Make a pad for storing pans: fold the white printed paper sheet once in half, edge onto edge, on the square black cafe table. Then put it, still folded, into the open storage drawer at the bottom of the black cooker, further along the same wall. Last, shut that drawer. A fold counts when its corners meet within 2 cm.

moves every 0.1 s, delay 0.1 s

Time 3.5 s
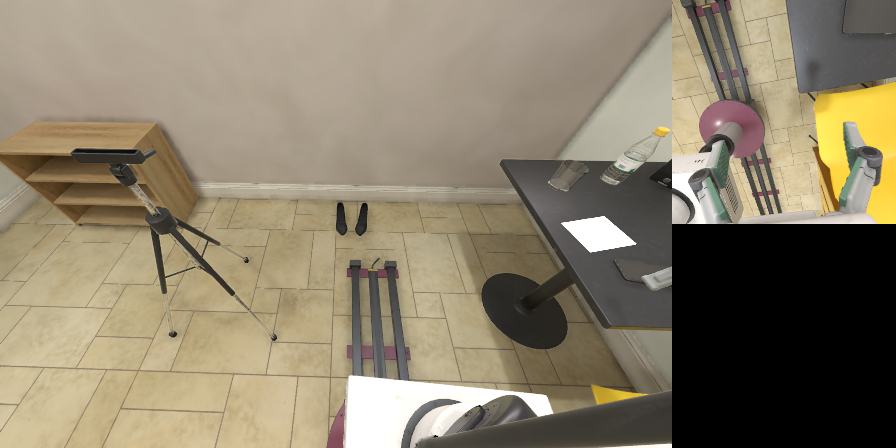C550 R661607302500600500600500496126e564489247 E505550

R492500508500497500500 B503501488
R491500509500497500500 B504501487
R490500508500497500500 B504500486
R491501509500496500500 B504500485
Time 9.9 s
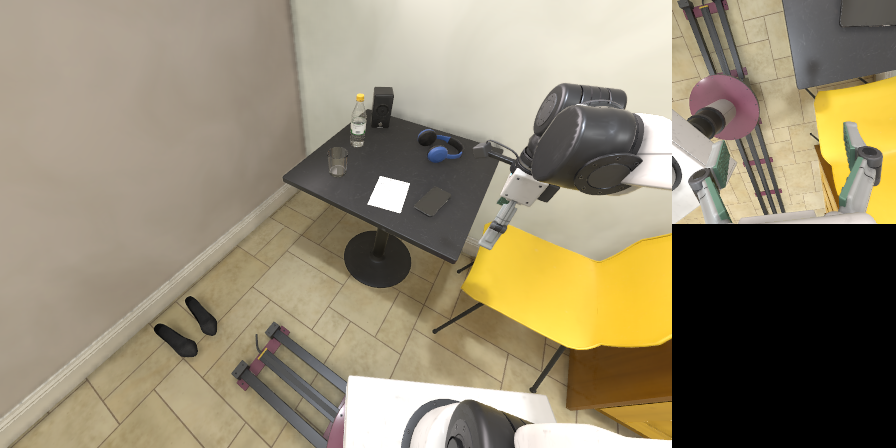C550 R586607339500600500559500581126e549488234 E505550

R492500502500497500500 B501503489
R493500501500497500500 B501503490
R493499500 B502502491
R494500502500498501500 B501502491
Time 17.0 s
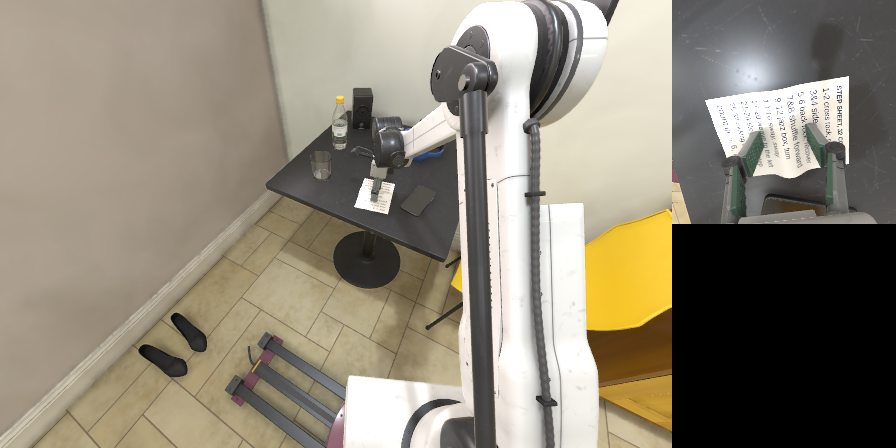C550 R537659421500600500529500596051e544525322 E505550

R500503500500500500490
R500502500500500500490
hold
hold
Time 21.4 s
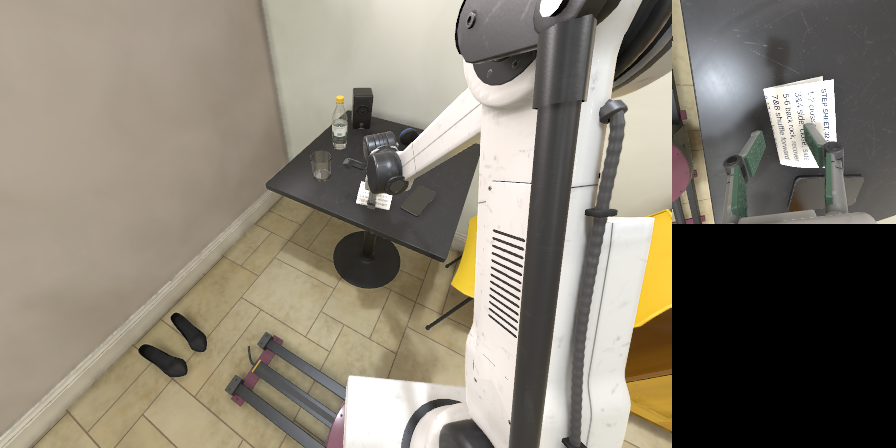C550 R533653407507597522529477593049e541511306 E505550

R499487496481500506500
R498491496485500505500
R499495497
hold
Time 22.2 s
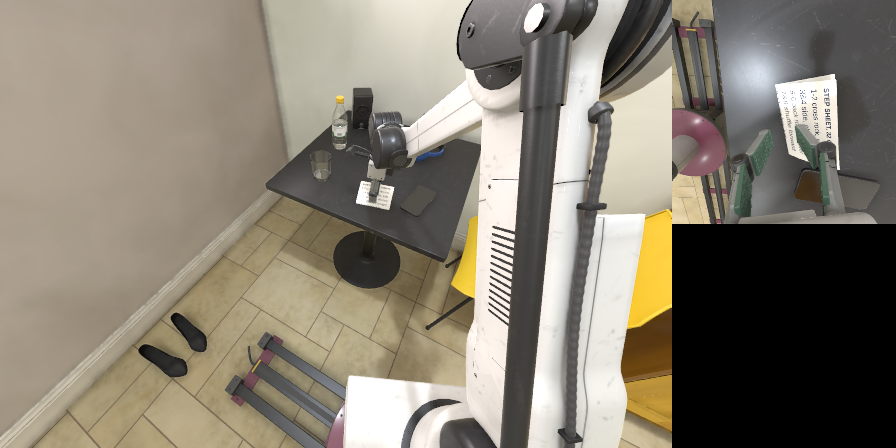C550 R532648406500600500529500596031e543513309 E505550

R501505502
R502511504500499500500
R502519505
R502523505500499500500
R501523504
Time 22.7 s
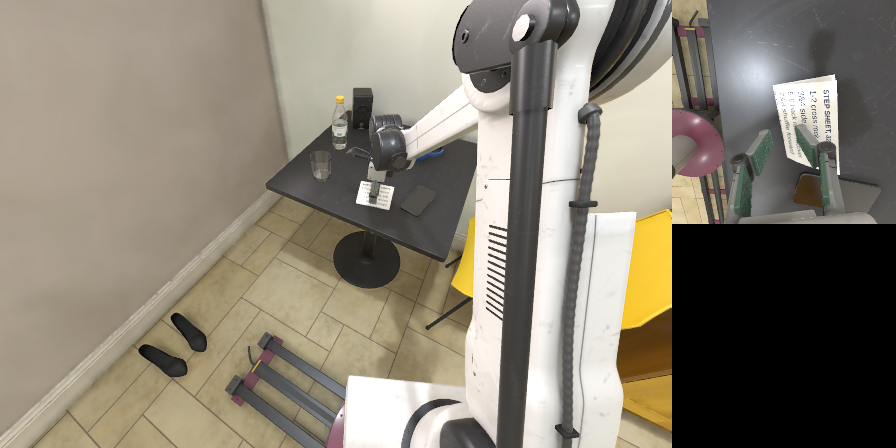C550 R533651407500600500529500596031e543515311 E505550

R501520502
R500514500
R500509500
hold
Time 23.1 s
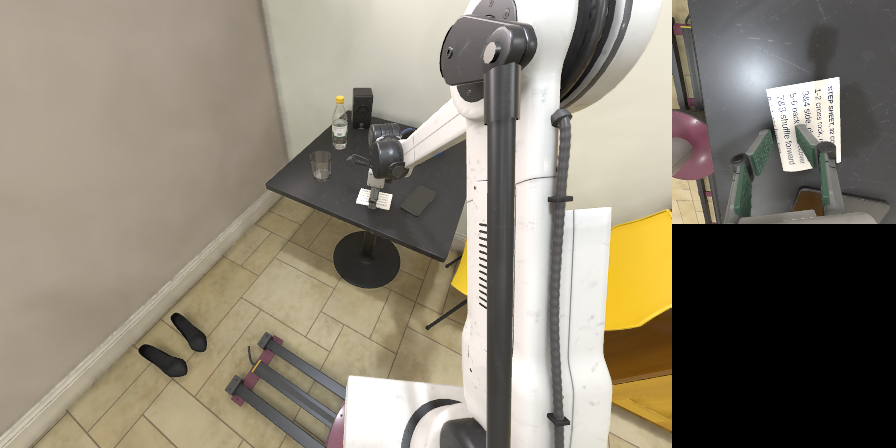C550 R533658408500600500528500596031e543518315 E505550

hold
R500501500500500500489
hold
R500502500
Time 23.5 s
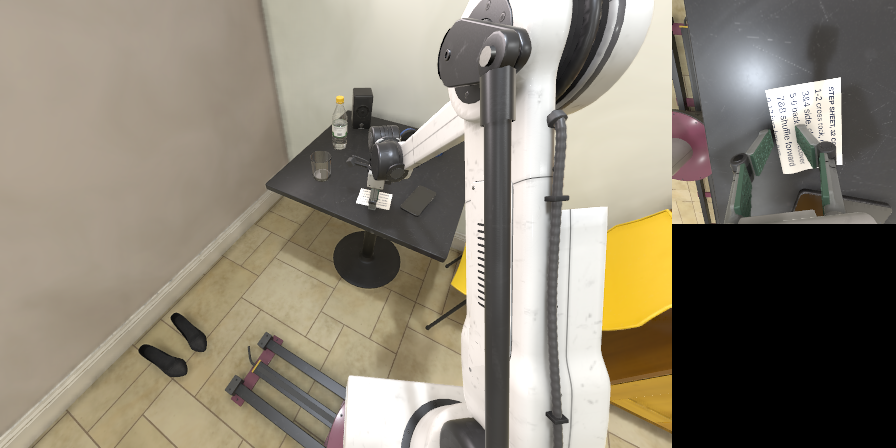C550 R533659408500600500528500596030e543519316 E505550

hold
R500501500500500500490
R500502500500500500490
hold
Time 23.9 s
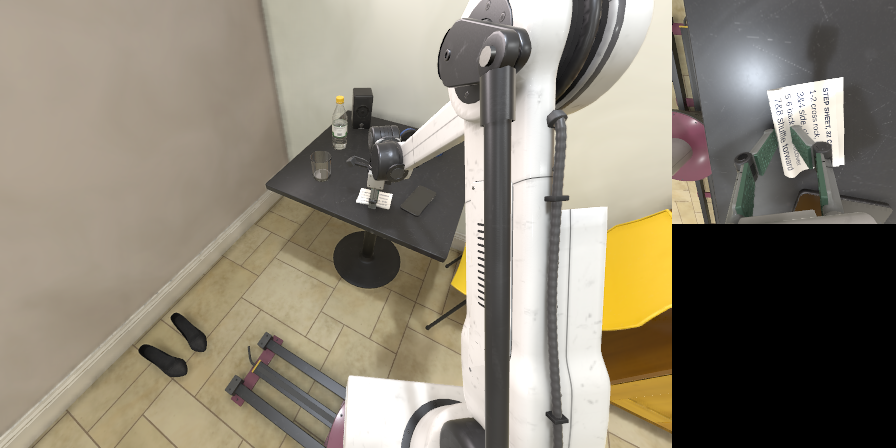C550 R533659408500600500528500596015e543519316 E505550

hold
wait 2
R500501500499500500511
R500498500
R500495500
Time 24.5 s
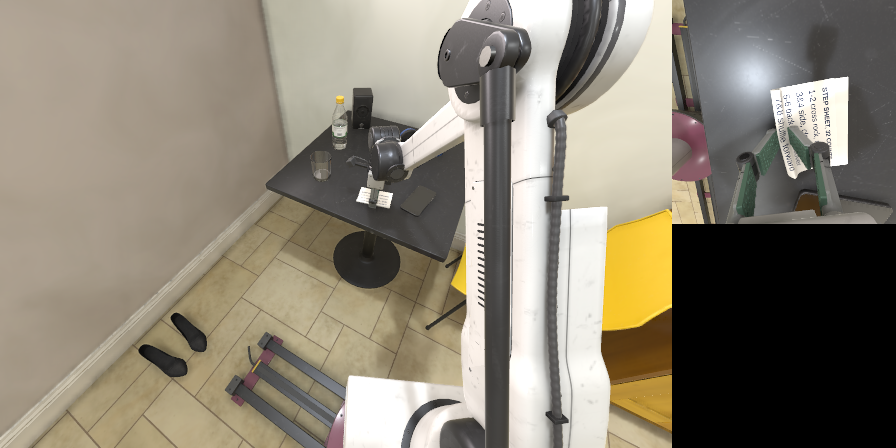C550 R533659408500600500528500596017e543519316 E505550

R500488500
R500482499
R500480499
R499483499
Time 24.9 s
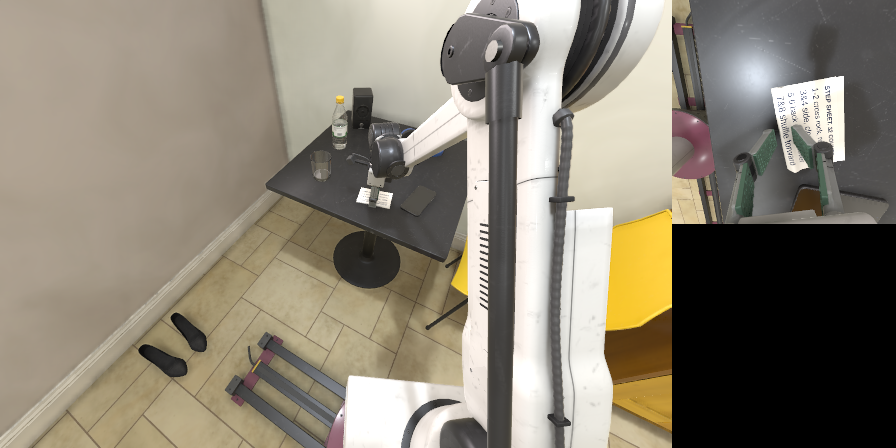C550 R533656408500600500528500596022e543517314 E505550

R499489499
hold
hold
hold
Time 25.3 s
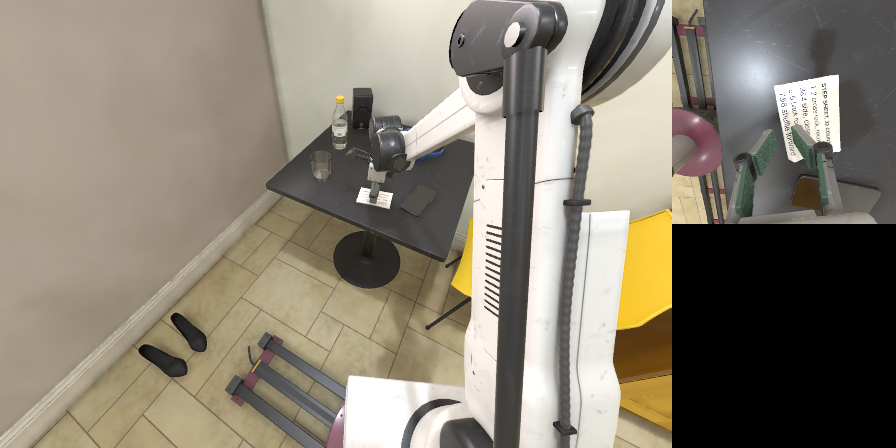C550 R533652407500600500528500596022e543515312 E505550

hold
R500504500
R501508500
R501514500500499500500
R501517499
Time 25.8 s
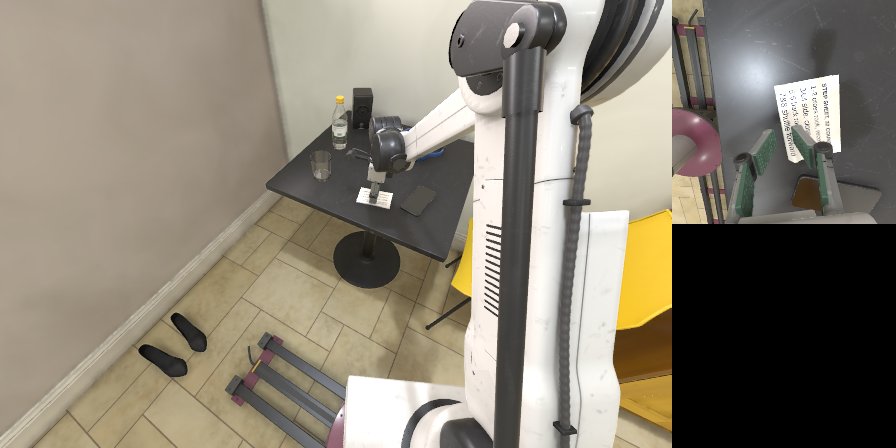C550 R533652407500600500528500596022e543516312 E505550

R500517499
R500514500
R500510500
R500506500500500500493
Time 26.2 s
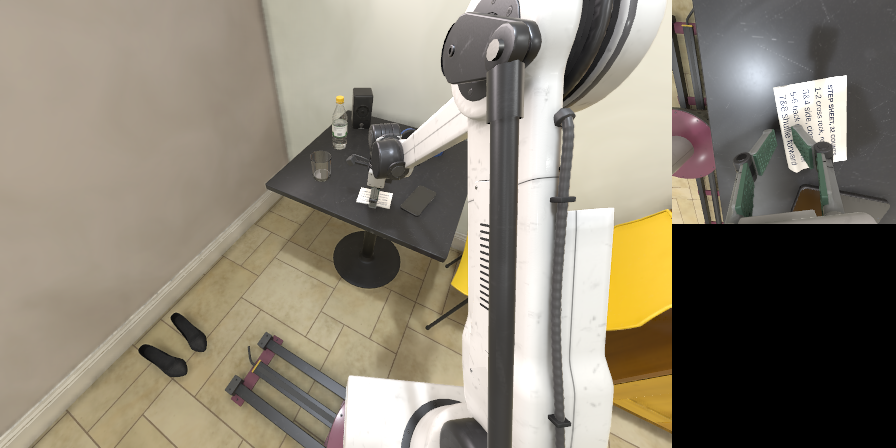C550 R533658407500600500528500596022e543518315 E505550

R500503501
R501502503500500500490
R501501504
R501501504500500500495
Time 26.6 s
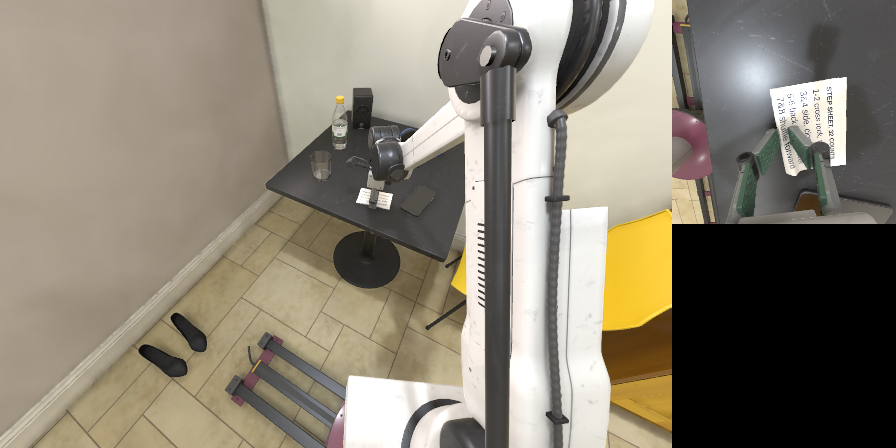C550 R533659408500600500528500596010e543519316 E505550

R501500504
R501499504
R501498503
R501497502
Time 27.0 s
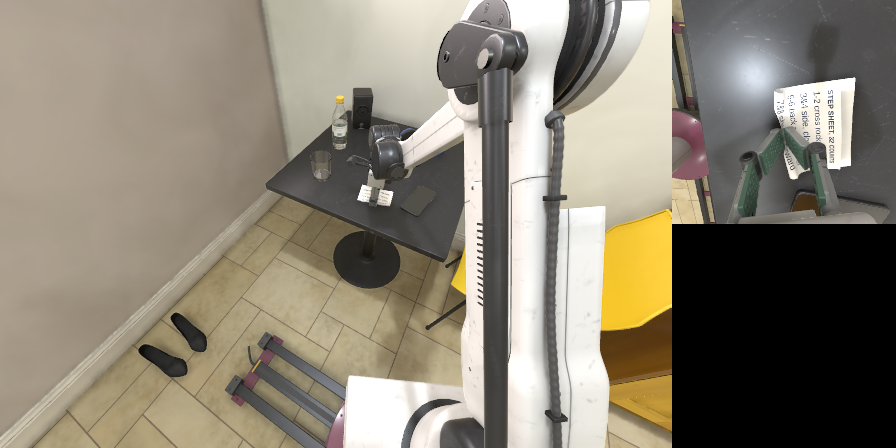C550 R534659409500600500528500596003e543519316 E505550

R500492501
R500486501
R500475500
R500466500
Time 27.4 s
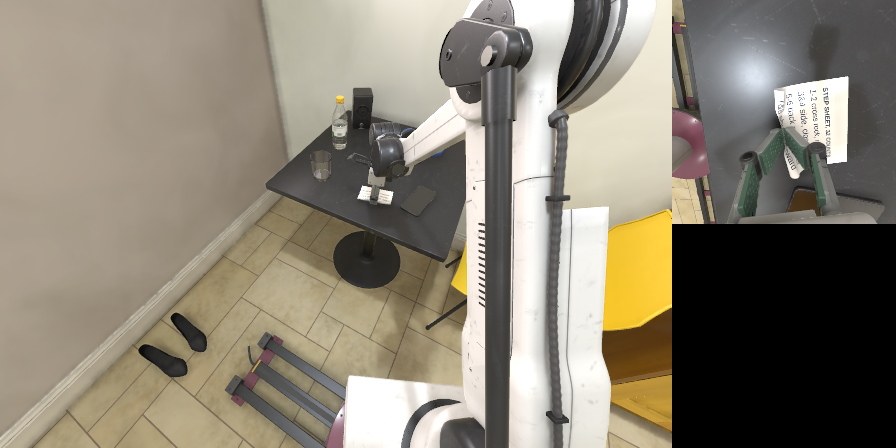C550 R534657409500600500528500596003e543519315 E505550

R501459498
R501457495500501500500
R505458483500505500500
R509460469500509500500
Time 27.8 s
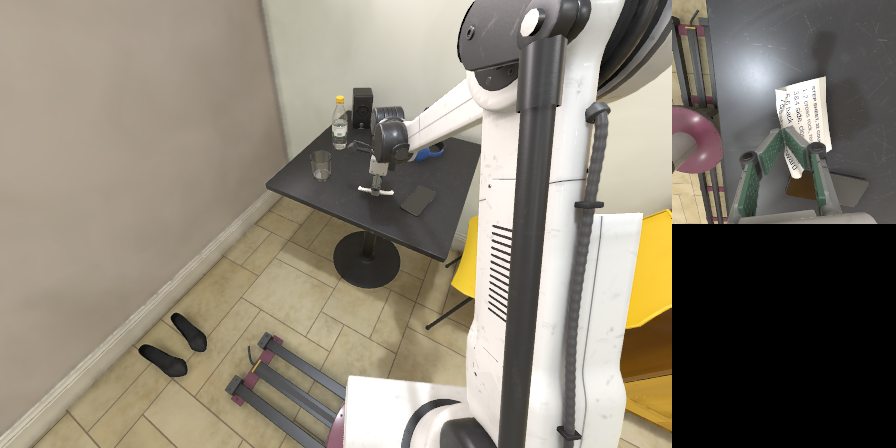C550 R534645409500600500528500596003e544513309 E505550

R514461455501513500500
R517463446501515500500
R518464441500516500500
R518465441499517500500
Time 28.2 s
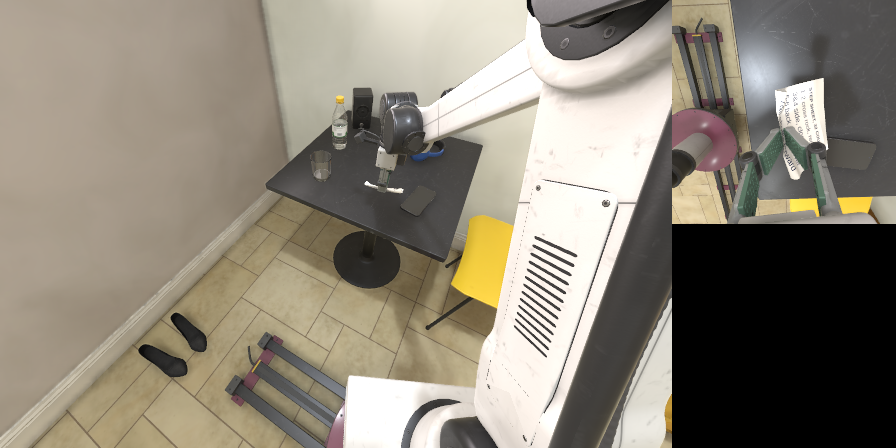C550 R538632397500600500539500592003e546502294 E505550

R516470449499515500500
R512477460500512500500
R508486475
hold
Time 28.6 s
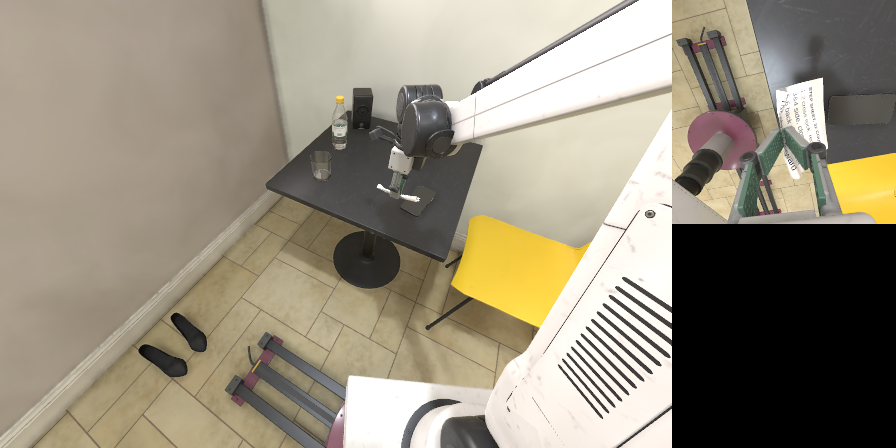C550 R543622380500600500554500584003e549494275 E505550

R502498496499501500500
hold
R500500500
hold
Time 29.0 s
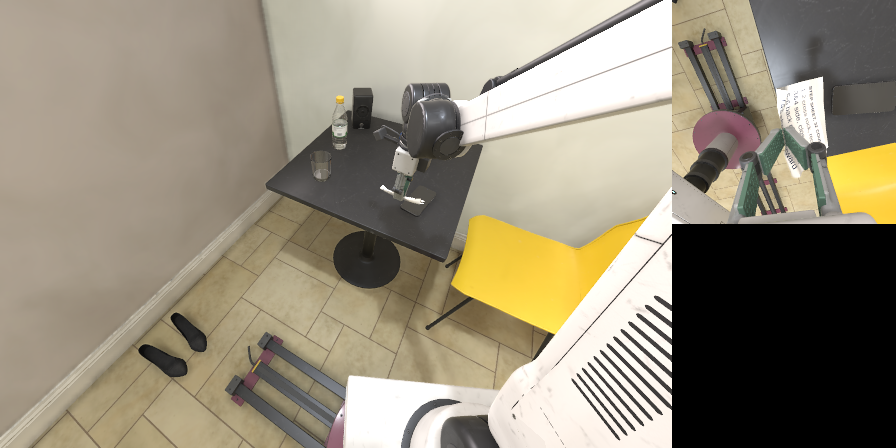C550 R544620376500600500557500582003e549493271 E505550

B500500498
B500500494
B500499488
B500499480
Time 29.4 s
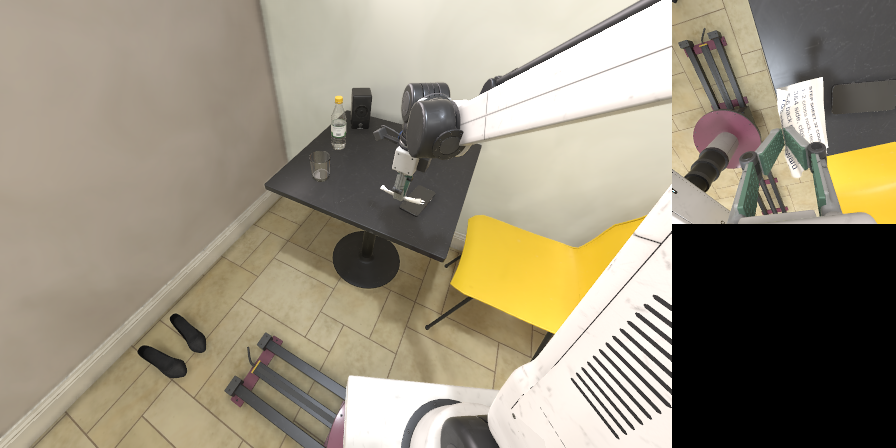C550 R544620376500600500557500582003e549493271 E505550

B499499473
B499499467
B499498461
B499498455
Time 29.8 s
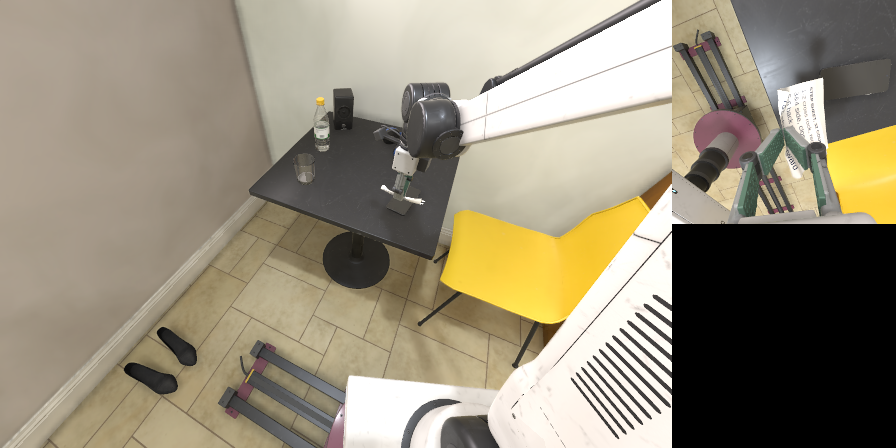C550 R544620376500600500557500582003e549493272 E505550

B500498449
B500497444
B499497439
B499497435
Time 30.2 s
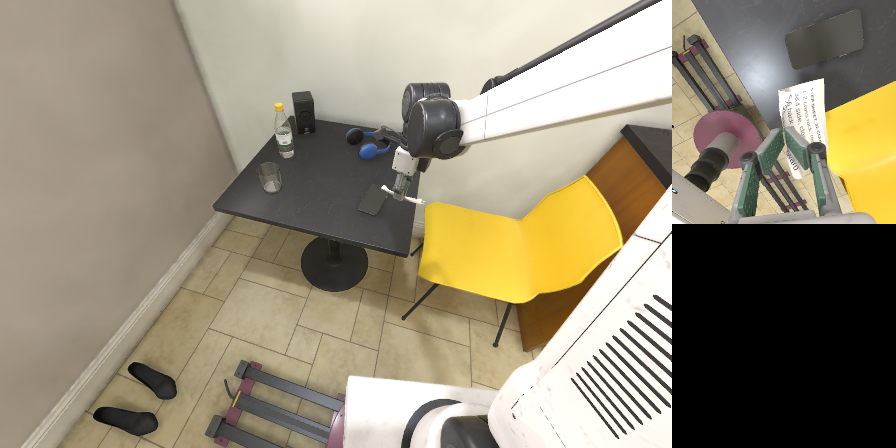C550 R544620376500600500557500582003e549493271 E505550

B499496431
B500496427
B500496423
B500495421
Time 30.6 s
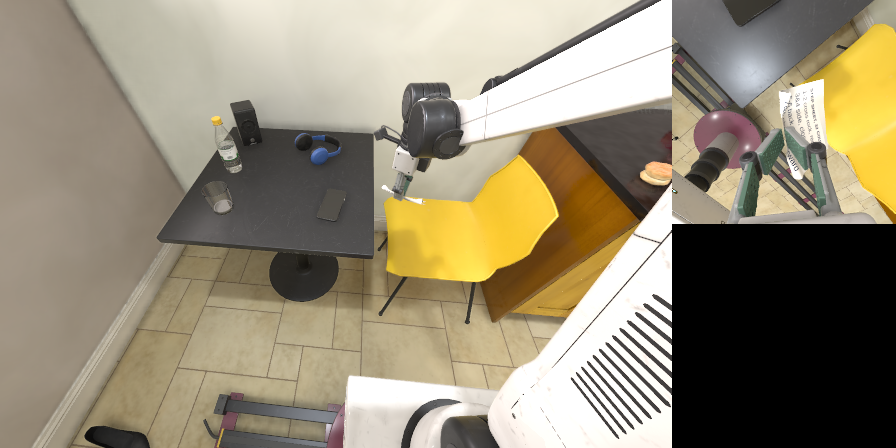C550 R544620377500600500557500582003e549493272 E505550

B501495419
B501495417
B500495416
B501495416
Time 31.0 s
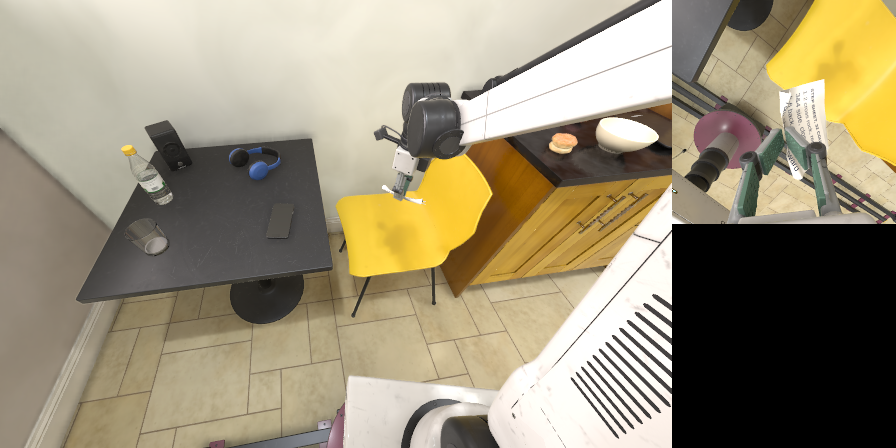C550 R544620376500600500557501582003e549493272 E505550

B502495416
B502496417
B502496418
B502496419
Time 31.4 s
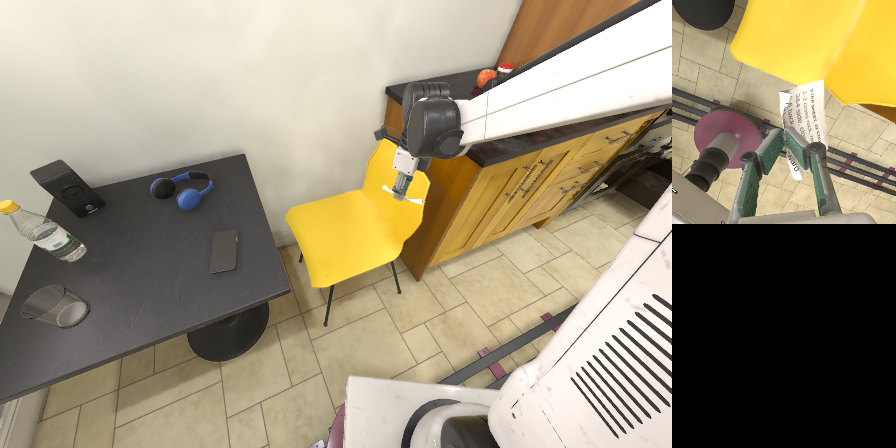C550 R544620377499600500557501582003e549493272 E505550

B503496421
B503496425
B503497428
B503498432
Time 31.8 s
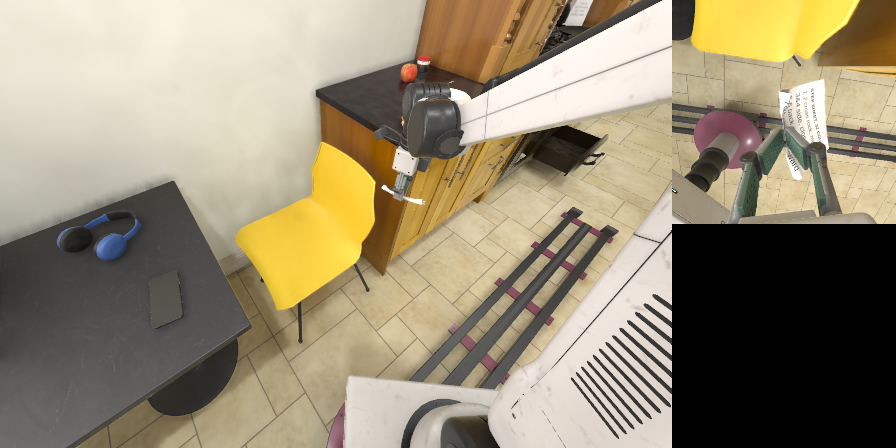C550 R544620376499600500557501582003e549493271 E505550

B502498436
B502497441
B502498446
B502499451
